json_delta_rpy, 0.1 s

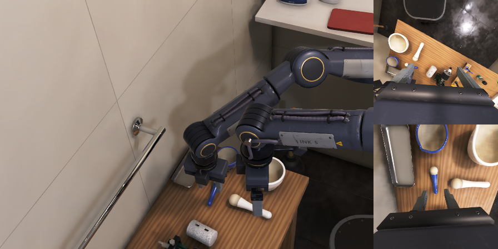R 630 23 72, -3 -6 -100, -96 28 1, 43. L 497 162 270, 0 0 -100, 0 100 0, 110. Base. Camera 488 813 1256, 15 -64 -75, -99 -9 -11

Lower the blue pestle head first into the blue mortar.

{"right": {"position": {"x": 0.5, "y": -1.6, "z": -14.9}}}
